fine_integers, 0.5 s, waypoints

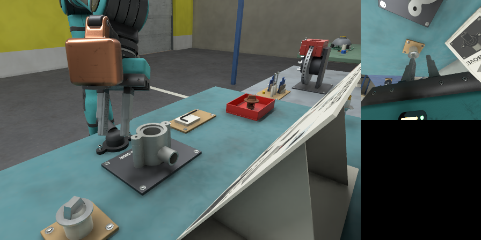R 600 -94 985, 39 -30 -87, 61 79 0, 28. Camera 958 -187 1165, -76 49 -42, 55 84 0
60041,-9396,98531,8522,25100,-2203,2812

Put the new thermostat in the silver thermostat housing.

62861,-16347,95577,10658,24053,-2925,2813
